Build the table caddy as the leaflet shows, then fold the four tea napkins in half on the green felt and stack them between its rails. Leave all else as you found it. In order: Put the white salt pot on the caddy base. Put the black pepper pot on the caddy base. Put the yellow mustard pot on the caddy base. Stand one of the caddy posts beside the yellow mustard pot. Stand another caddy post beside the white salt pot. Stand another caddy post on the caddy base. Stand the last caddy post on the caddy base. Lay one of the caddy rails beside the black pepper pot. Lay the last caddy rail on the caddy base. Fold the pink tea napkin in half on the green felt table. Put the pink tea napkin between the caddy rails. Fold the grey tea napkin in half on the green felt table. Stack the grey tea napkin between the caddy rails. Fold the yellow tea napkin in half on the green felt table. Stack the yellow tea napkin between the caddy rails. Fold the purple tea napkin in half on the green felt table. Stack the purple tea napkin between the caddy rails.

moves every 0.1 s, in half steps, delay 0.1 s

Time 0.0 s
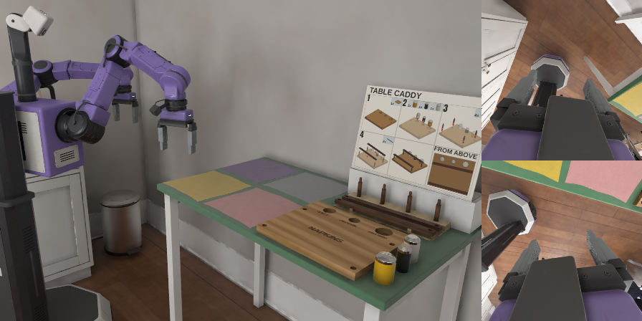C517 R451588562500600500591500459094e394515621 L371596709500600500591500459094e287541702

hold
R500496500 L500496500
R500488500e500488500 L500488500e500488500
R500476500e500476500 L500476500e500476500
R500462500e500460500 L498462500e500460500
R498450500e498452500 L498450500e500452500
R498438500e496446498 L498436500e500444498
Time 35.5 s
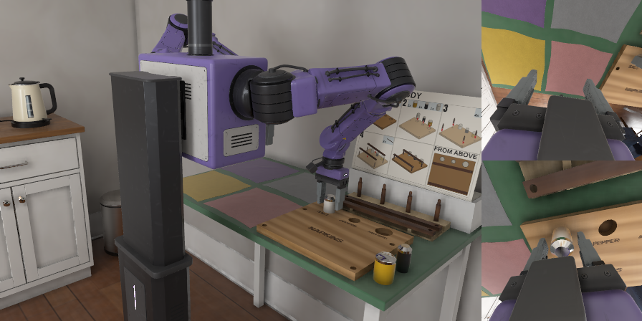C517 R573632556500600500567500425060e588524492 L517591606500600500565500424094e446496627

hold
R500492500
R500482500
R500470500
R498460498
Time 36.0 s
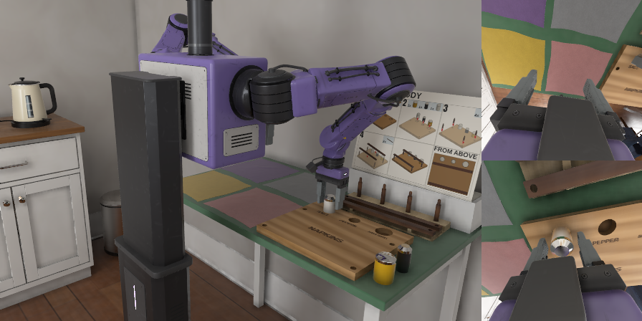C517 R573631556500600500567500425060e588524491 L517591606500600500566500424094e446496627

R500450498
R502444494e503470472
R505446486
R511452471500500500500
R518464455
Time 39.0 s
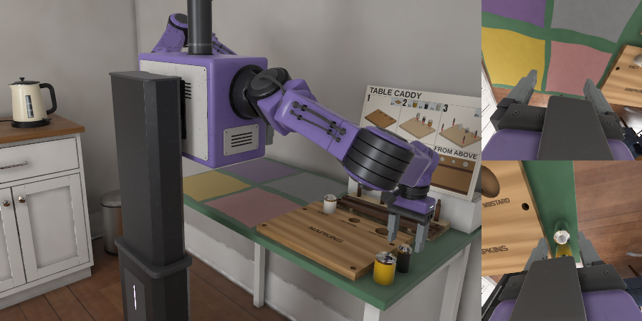C517 R604625477500600500567500425060e558547411 L517591606500600500566500424094e447496627

R500534500
R500524500
R498514500
R500506500
hold
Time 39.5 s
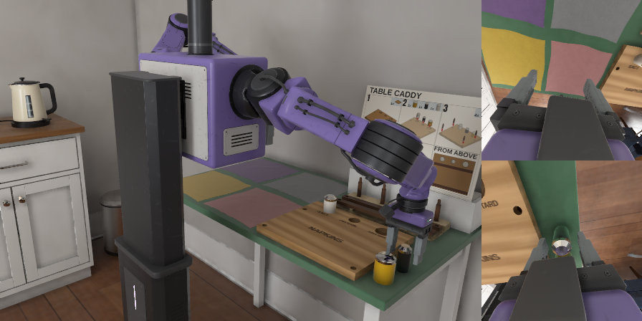C517 R604632477500600500567500425060e561545412 L517591606500600500565500424094e447496627

hold
hold
R500500500500500500496
hold
R500500500500500500496
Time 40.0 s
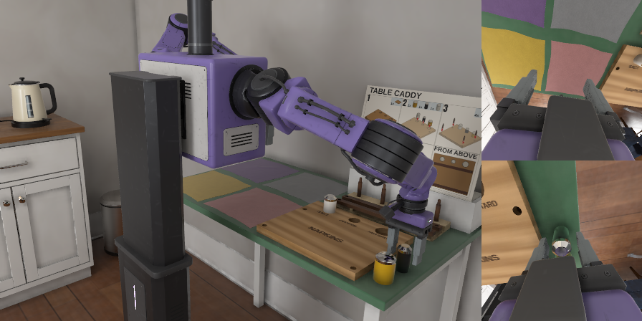C517 R604633477500600500567500425056e561545412 L517591606500600500565500424094e447496627

hold
R500500500500500500496
hold
R500498500500500500496
hold
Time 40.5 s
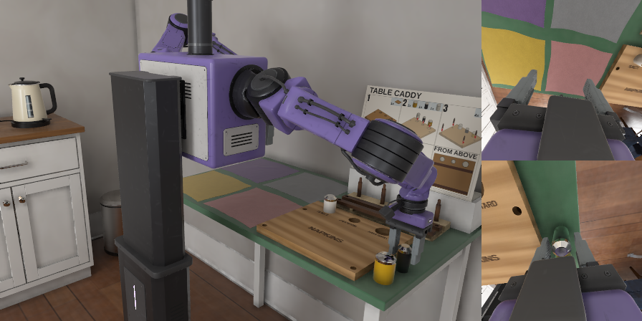C517 R604633477500600500567500425044e561545412 L517591606500600500565500424094e447496627

R498500500500500500496
hold
R498500500500500500496
hold
R500500500500500500496
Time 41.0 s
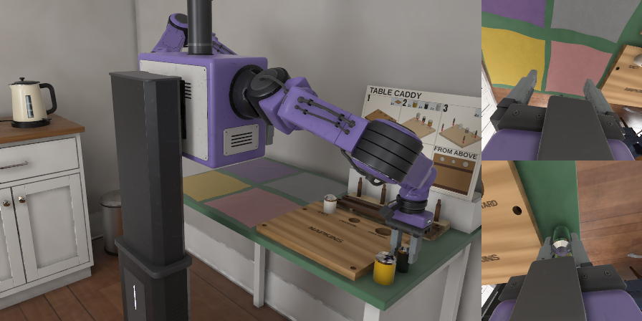C517 R604632477500600500567500425036e561545412 L517591606500600500566500424094e447496627

hold
R500500500500500500496
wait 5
R500492500
R500484500
R500470500
R500462502
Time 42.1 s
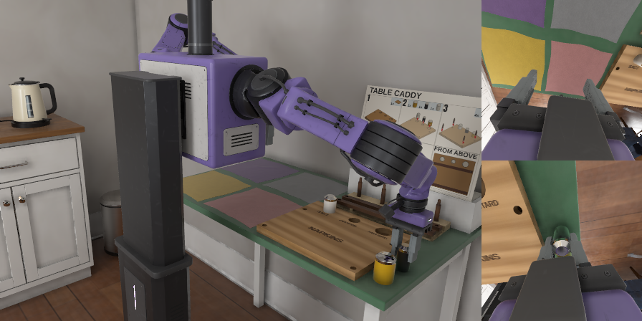C517 R604631477500600500567500425033e560546412 L517591606500600500565500424094e447496627

R499454510
R495454520
R492460534
R489468549
R485480567
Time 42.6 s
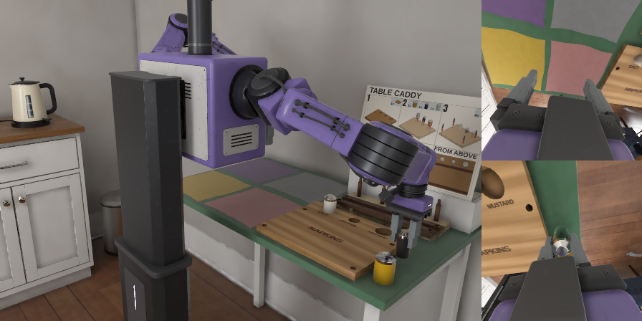C517 R603623480500600500567500425033e560545411 L517591606500600500566500424094e447496627

R482488581
R481494587
R481496591
R479498593
R479500593
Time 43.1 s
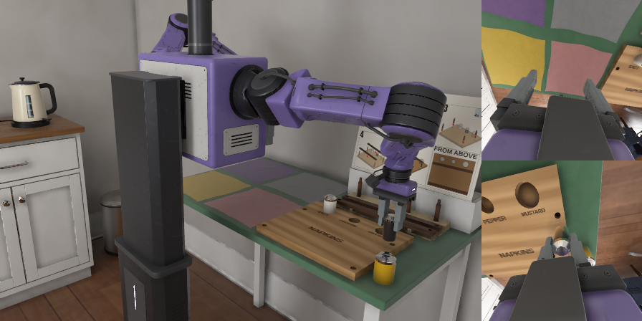C517 R599620496500600499567499425033e576528425 L517591606500600500565500424094e447496627

R477500593
R477500595
R477500595
R479500593e525484597
R479500591e519492589
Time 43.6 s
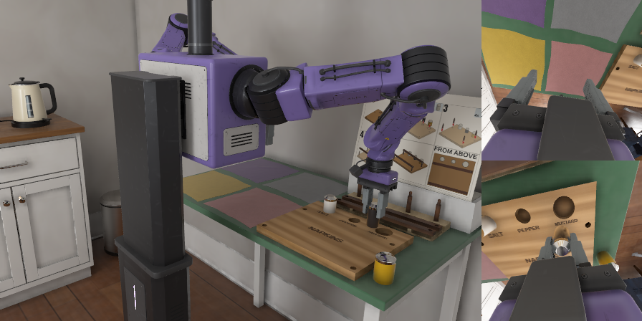C517 R594620517500600499567500425033e587516449 L517591606500600500565500424094e447496627

R478502585e512496585
R482508575e508498576
R487512561e505504564
R490514545e504510546
R493516528
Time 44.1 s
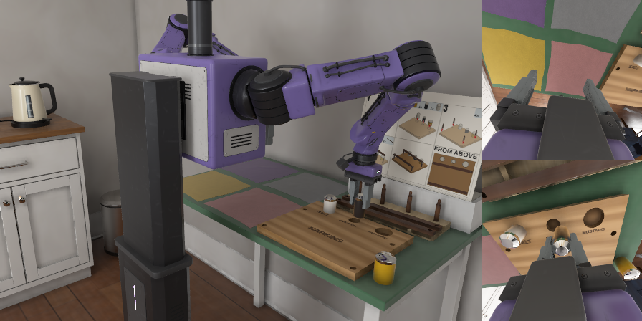C517 R590621534500600500567500425033e590515468 L517591606500600500565500424094e446496627

R497516516
R498514506
R500508502
hold
hold
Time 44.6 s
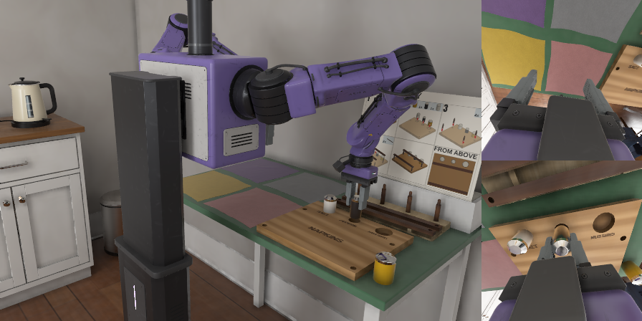C517 R589624538500600500567500425033e590517472 L517591606500600500566500424094e447496627

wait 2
R498502498
R496504498
R496508496
R496510498
R498512498
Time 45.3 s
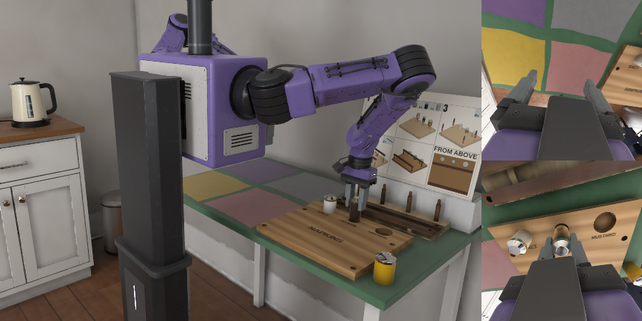C517 R589625538500600500567500425033e590517472 L517591606500600500566500424094e447496627

R500512500
R500512500
R500512500
R500512498
R500514498
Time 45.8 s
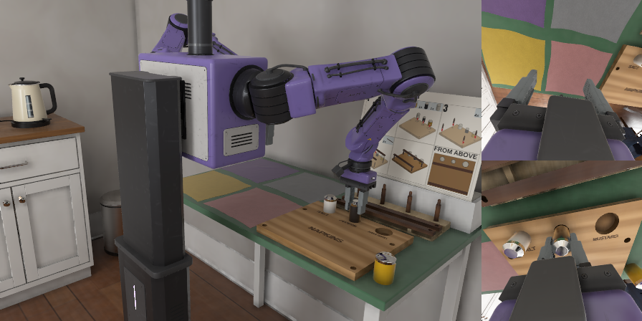C517 R589628538500600500567500425033e590519474 L517591606500600500566500424094e447496627

R500514500
R498514500
R498512500
R498512500
R500500500
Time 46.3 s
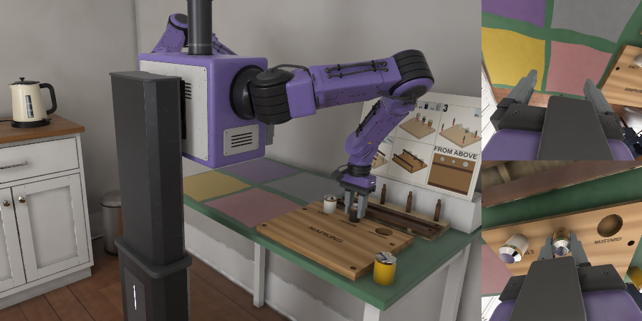C517 R589631538500600500567500425033e590520475 L517591606500600500566500424094e447496627

hold
hold
hold
hold
hold
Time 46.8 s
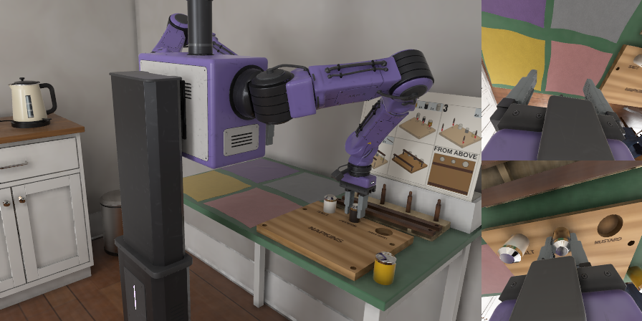C517 R589631538500600500567500425033e590520475 L517591606500600500565500424094e447496627

hold
R500502498
R500504498
hold
R500506500
hold
R500508500
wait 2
R500504500500500500522
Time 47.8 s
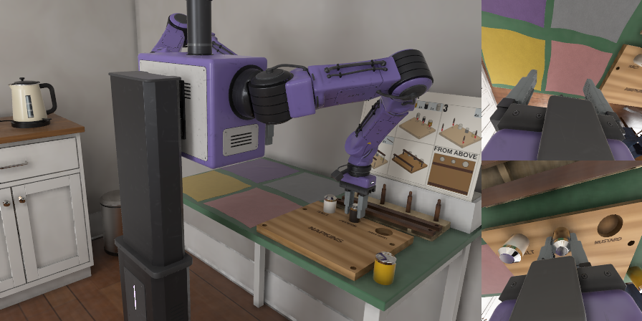C517 R589631538500600500567500425033e590520475 L517591606500600500565500424094e447496627

hold
R500506500
hold
R498500498
hold
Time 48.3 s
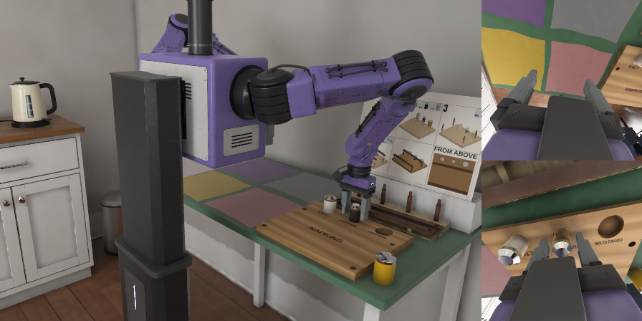C517 R589632538500600500567500425055e590520476 L517591606500600500565500424094e447496627

hold
hold
R500492500
R500482500
R500470500
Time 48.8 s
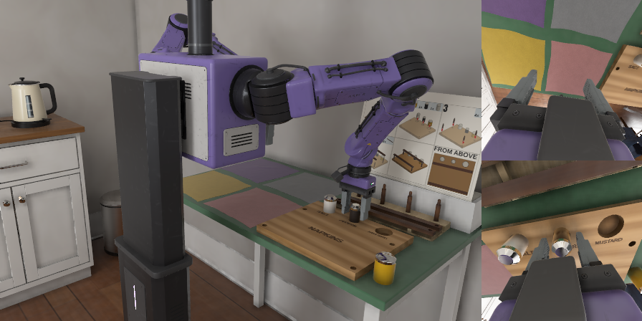C517 R589632538500600500567500425055e590520475 L517591606500600500566500424094e446496627

R500460500500500500503
R500450498
R500442494e494470468
R501444482e494474460
R498452468e493480448
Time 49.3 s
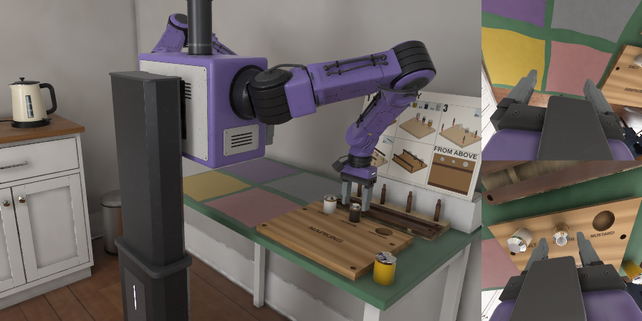C517 R589623537500600500567500425058e590515472 L517591606500600500566500424094e447496627

R499466450
R501478434500500500504
R500490420
R499498408
R499502402e474524391
